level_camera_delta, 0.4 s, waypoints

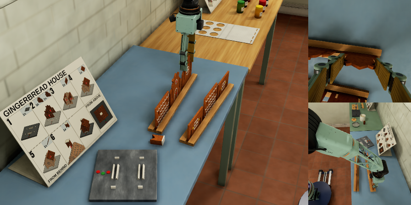R 140 872 1545, 0 100 0, 38 0 92, 81. Base. Camera 993, -1 58 81, 100 1 0

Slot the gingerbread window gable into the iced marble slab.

R503412492500500500498 B500500500
